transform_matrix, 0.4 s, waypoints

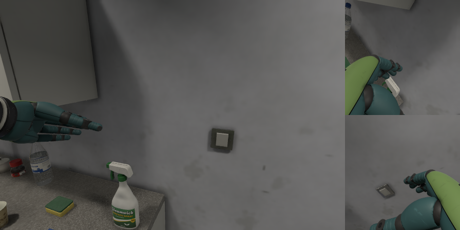R 463 -116 1429, -1 94 -34, 100 3 5, 94, tips 41 3 125, 22 111 122, 4 113 125, -13 109 121, -28 105 102. L 272 404 1392, 88 -21 -42, -17 -98 13, 96, tips 15 12 123, 21 -106 124, 4 -106 125, -13 -107 122, -28 -104 102. Camera 124 56 1501, 77 58 -26, 60 -80 0
right matrix: -0.054 0.999 -0.009 0.463 0.337 0.027 0.941 -0.116 0.940 0.047 -0.338 1.429; gripper: 0.094; thumb: 0.041 0.003 0.125; index: 0.022 0.111 0.122; middle: 0.004 0.113 0.125; ring: -0.013 0.109 0.121; little: -0.028 0.105 0.102
left matrix: 0.442 -0.165 0.882 0.272 0.047 -0.977 -0.207 0.404 0.896 0.133 -0.424 1.392; gripper: 0.096; thumb: 0.015 0.012 0.123; index: 0.021 -0.106 0.124; middle: 0.004 -0.106 0.125; ring: -0.013 -0.107 0.122; little: -0.028 -0.104 0.102

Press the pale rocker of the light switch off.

right gripper: 0.030; thumb: 0.059 0.102 0.076; index: 0.027 0.141 0.099; middle: 0.004 0.152 0.104; ring: -0.017 0.142 0.100; little: -0.039 0.121 0.088
